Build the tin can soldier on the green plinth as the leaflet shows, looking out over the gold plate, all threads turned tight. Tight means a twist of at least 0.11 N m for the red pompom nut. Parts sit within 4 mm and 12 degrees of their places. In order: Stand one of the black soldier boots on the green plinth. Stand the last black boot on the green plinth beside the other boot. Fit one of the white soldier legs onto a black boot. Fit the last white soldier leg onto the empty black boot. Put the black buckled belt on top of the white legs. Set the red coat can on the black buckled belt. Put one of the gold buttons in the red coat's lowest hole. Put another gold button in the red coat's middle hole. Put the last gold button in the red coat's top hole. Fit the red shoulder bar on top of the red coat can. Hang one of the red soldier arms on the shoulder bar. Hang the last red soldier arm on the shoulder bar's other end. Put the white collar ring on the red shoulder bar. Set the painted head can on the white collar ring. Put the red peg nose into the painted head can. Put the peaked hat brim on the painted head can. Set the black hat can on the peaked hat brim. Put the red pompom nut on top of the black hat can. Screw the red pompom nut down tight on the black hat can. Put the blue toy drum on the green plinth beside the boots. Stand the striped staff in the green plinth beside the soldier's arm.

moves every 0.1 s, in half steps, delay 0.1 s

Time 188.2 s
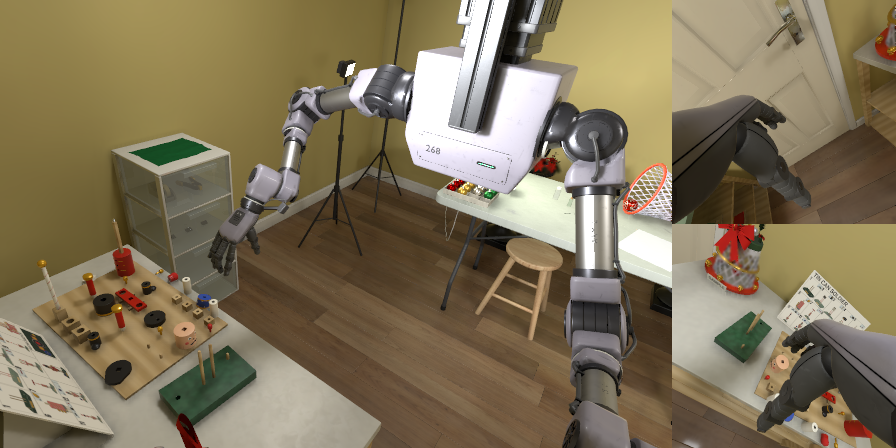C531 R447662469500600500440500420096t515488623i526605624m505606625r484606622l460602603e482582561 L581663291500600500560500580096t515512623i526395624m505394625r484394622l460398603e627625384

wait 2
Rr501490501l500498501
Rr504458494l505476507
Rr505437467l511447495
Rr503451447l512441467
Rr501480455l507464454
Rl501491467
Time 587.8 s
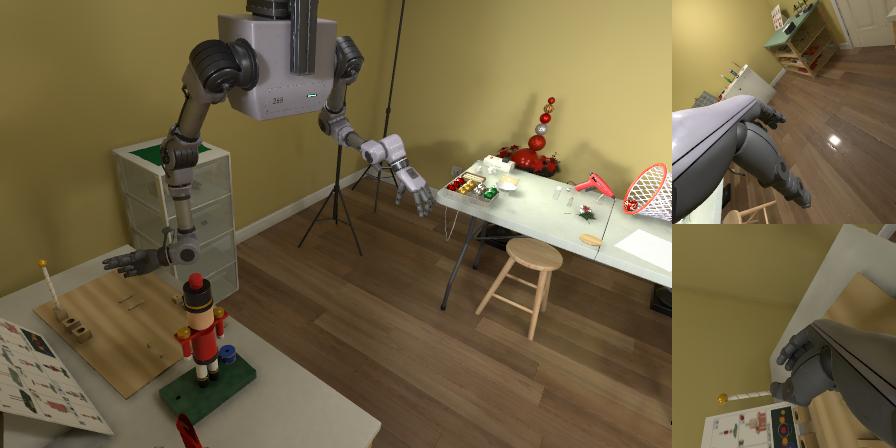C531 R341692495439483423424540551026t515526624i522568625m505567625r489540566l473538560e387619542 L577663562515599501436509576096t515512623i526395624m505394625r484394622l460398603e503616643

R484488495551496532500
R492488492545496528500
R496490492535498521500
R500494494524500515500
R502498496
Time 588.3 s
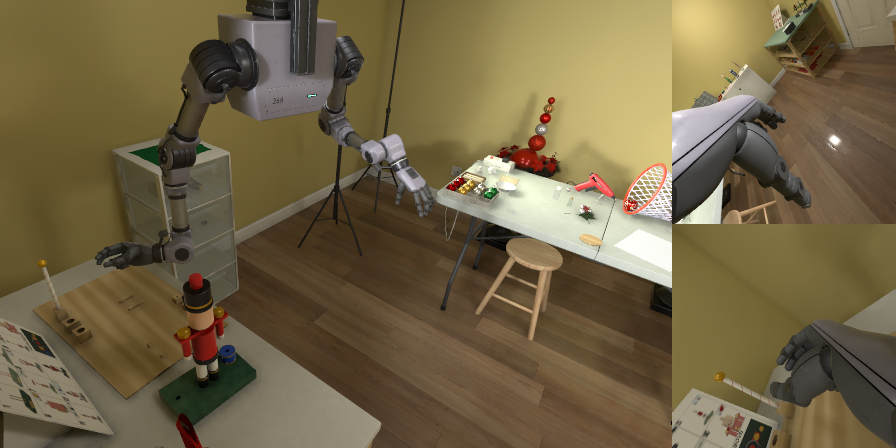C531 R339690494443499418418502557026t515526624i522568625m505567625r489540566l473538560e386619541 L577663562515599501436509576096t515512623i526395624m505394625r484394622l460398603e503616643

hold
hold
B500499500
B501490500
B504476500
R496496494500500500500 B507461499
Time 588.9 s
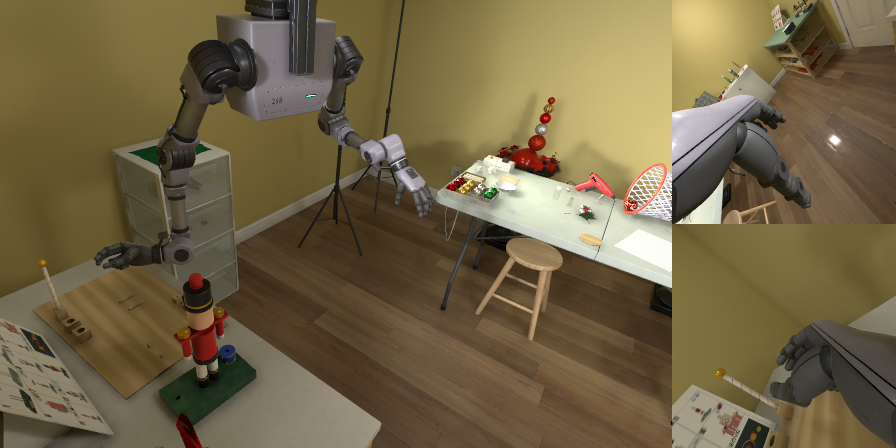C531 R338690492443501418418500557026t515526624i522568625m505567625r489540566l473538560e385619540 L575663560515599501436509576096t515512623i526395624m505394625r484394622l460398603e502616642

B508454499
B508454499
R498500500 B506464500
B504480500
hold
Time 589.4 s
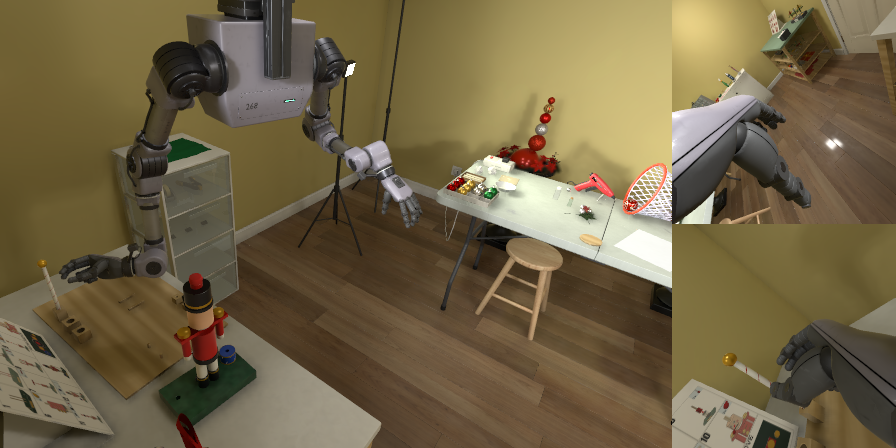C531 R323690473443500418418500557026t515526624i522567625m505567625r489540566l473538560e371619523 L561663541515599501436509576096t515512623i526395624m505394625r484394622l460398603e489616624

hold
hold
hold
hold
hold
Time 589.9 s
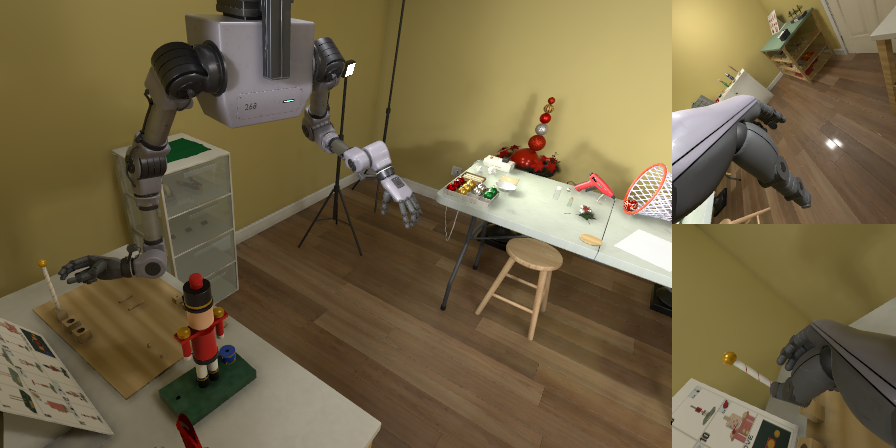C531 R324690474442500418418500558026t515526624i522568625m505567625r489540566l473538560e371619521 L562663541515599501436509576096t515512623i526395624m505394625r484394622l460398603e489616623

R494496490
R487492478
R479490467
R477488465
R479490471
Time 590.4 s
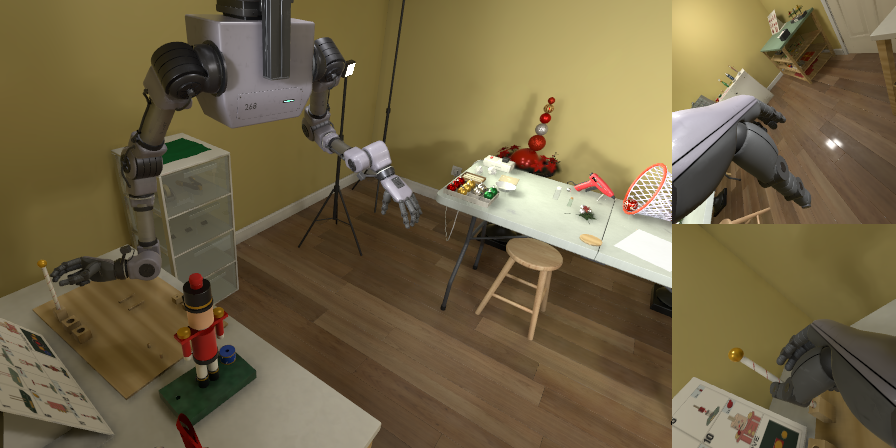C531 R320688468442500418418500558026t515526624i522568625m505567625r489540566l473538560e367618519 L562663541515599501436509576096t515512623i526395624m505394625r484394622l460398603e489616623

R485492479
R492496490
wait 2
Rt500501500m500499500
Rt500505500i500496500m500496500
Rm500496500
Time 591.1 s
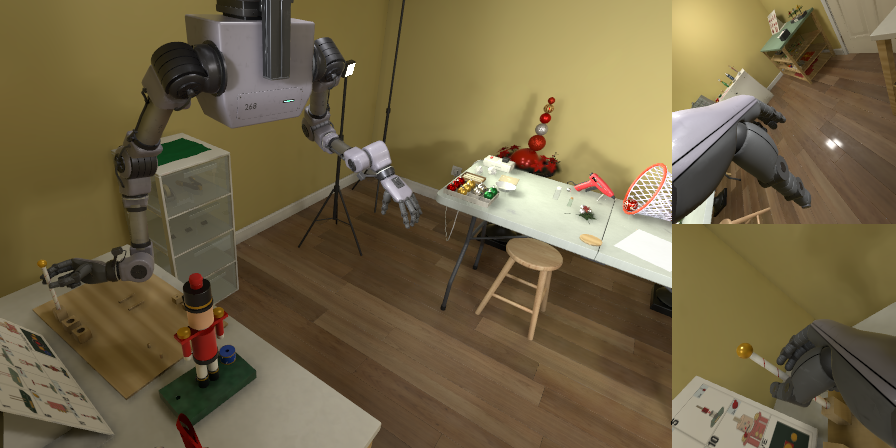C531 R318687465442500418418500558026t515527624i522568625m505567625r489540566l473538560e366618517 L562663541515599501436509576096t515512623i526395624m505394625r484394622l460398603e489616623

Rt500504500i500496500m500495500
Rt500504500i500496500m500495500
Rt500504500i500496500m500495500
Rt500504500i500496500m500495500
Rt500504500i500496500m500495500
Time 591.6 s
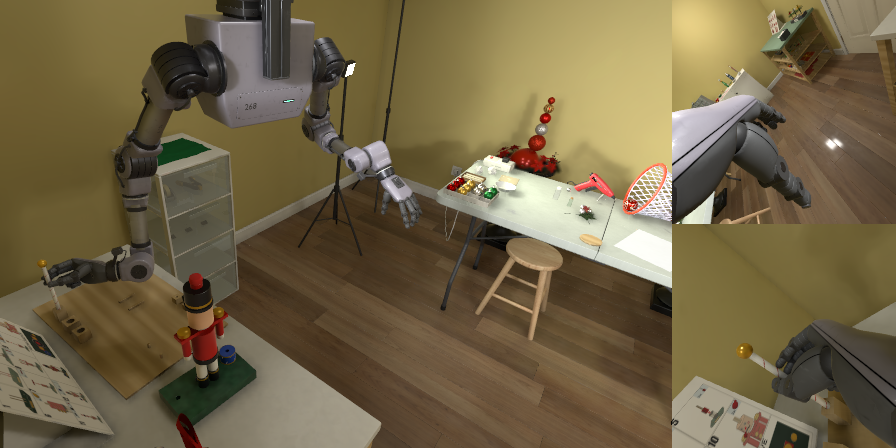C531 R318687465442500418418500558012t515534624i522561625m505560625r489540566l473538560e366618517 L562663541515599501436509576096t515512623i526395624m505394625r484394622l460398603e489616623

Rt500504500i500496500m500495500
Rt500499500i500496500m500501500
Ri500495500m500501499
Rt500507498i500499499m500496498r500500499
Rt501514496i500497498m500493497r500500497l500500498
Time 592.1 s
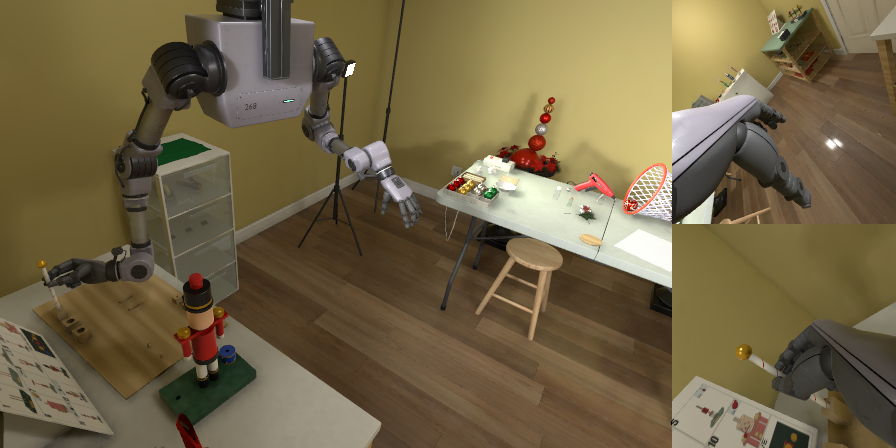C531 R318687465442500418418500558008t515533625i521556626m505558625r489540566l473538560e366618517 L562663541515599501436509576096t515512623i526395624m505394625r484394622l460398603e489616623

Rt502518494i500495497m500492497
Rt502516495m500492497r500500497l500500497
Rr500500497
Ri499493498m500491496l500500498
Rr500500497l500500498
